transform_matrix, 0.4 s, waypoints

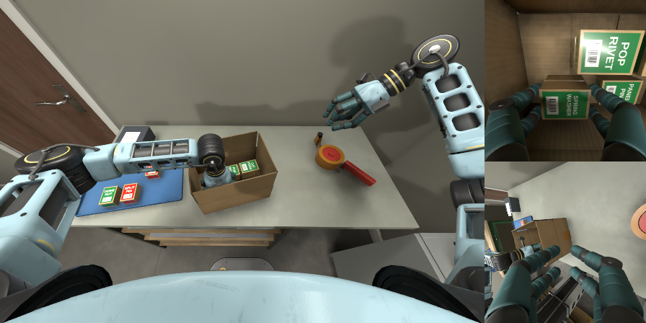R 510 -273 283, 0 62 -79, 0 -79 -62, 14, tips 19 -15 131, 19 15 131, -19 15 131, -19 -15 131. L 383 78 72, -1 0 -100, 27 -96 0, 65, tips 19 40 131, 19 -41 131, -19 -41 131, -19 40 131. Base. Head 0 55. Camera 126 -1 617, 57 0 -82, 0 -100 0
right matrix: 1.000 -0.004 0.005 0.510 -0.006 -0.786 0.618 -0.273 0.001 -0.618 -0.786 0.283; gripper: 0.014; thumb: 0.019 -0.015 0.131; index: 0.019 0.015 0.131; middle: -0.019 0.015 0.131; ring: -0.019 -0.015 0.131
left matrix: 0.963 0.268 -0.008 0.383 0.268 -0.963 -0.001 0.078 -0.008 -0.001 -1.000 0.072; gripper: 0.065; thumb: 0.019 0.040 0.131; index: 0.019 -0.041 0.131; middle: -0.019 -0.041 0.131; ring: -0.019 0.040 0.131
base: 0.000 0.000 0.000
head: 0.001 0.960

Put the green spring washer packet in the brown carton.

right matrix: 1.000 -0.004 0.005 0.510 -0.006 -0.787 0.617 -0.273 0.001 -0.617 -0.787 0.283
left matrix: 0.963 0.268 -0.005 0.383 0.268 -0.963 -0.002 0.078 -0.005 0.001 -1.000 0.071; gripper: 0.074; thumb: 0.019 0.046 0.131; index: 0.019 -0.047 0.131; middle: -0.019 -0.046 0.131; ring: -0.019 0.046 0.131
